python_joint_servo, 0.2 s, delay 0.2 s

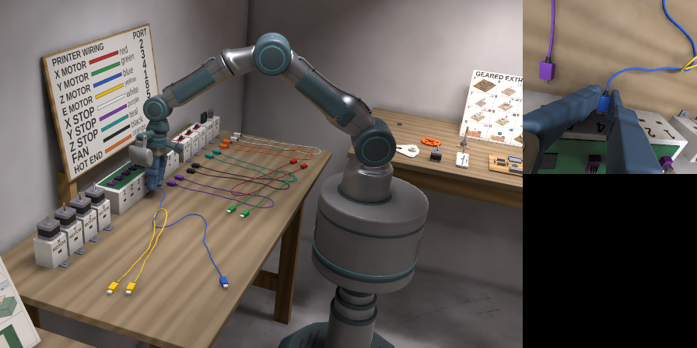R joints -18 48 78 12 52 11, 653 246 880, 0 17 -99, 0 99 17, 15. Torso joints 143. Base. Camera -139 1629 1701, 27 -86 -43, -94 -34 7
arm.servo_j([-0.316, 0.829, 1.366, 0.206, 0.903, 0.188])
arm.gripper.move(0.015)
torso.move(0.143)
base.move(0.000, 0.000, 0.000)

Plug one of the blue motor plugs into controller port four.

arm.servo_j([-0.293, 0.853, 1.329, 0.265, 0.910, 0.124])
arm.gripper.move(0.008)
base.move(0.000, 0.000, 0.001)
